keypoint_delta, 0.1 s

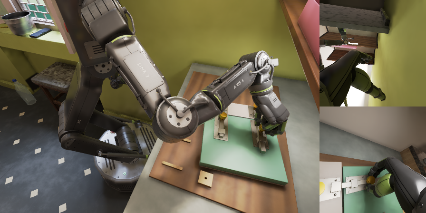R 334 460 345, 0 100 1, 63 1 -78, 22, tips 15 28 124, 24 64 125, 6 66 125, -11 43 56, -22 41 51. L -131 547 919, 47 -73 50, -76 -3 65, 96, tips 15 12 123, 21 -106 124, 4 -106 125, -13 -107 122, -28 -104 102. Base. Camera 1344, -2 72 70, 100 3 0

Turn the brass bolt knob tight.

R500500498476500491519501510t500493500i499508500m500506500r500498502l500499502 L500500500499500499499499499 B500500500
